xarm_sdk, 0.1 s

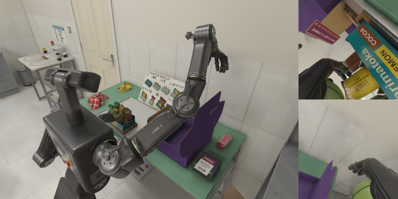R 601 -259 1381, 0 0 -100, 98 -19 0, 96, tips 15 -12 123, 21 106 124, 4 106 125, -13 107 122, -28 104 102. L 399 319 969, 92 39 5, -39 92 -3, 59, tips 14 -9 125, 24 -83 126, 6 -83 125, -10 -42 62, -22 -41 56. Base. Camera -162 -596 1732, 60 60 -54, 70 -72 -2
right.set_servo_cartesian([601.1, -258.6, 1380.6, 179.9, -0.1, 79.0])
right.set_gripper_position(850)
right.move_thumb(15.0, -12.0, 123.1)
right.move_index(21.1, 105.6, 124.2)
right.move_middle(4.0, 106.3, 125.3)
right.move_ring(-12.5, 106.7, 121.6)
right.move_little(-28.1, 104.4, 102.2)
left.set_servo_cartesian([398.5, 319.0, 968.6, -27.8, 86.6, -4.7])
left.set_gripper_position(520)
left.move_thumb(14.3, -9.4, 124.6)
left.move_index(23.6, -83.1, 125.5)
left.move_middle(6.1, -83.1, 125.3)
left.move_ring(-9.9, -41.6, 61.9)
left.move_little(-22.2, -40.6, 55.8)
base.move(0.0, 0.0, 0.0)

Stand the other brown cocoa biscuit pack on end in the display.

right.set_servo_cartesian([601.3, -259.0, 1380.4, 179.9, 0.0, 79.0])
right.move_thumb(14.9, -12.0, 123.1)
left.set_servo_cartesian([397.9, 318.2, 972.0, -25.9, 86.6, -2.7])
left.set_gripper_position(519)
left.move_thumb(14.8, -9.9, 124.6)
left.move_index(23.5, -82.5, 125.5)
left.move_ring(-9.9, -40.5, 62.3)
left.move_little(-21.2, -39.6, 57.3)
base.move(0.0, -0.1, 0.0)
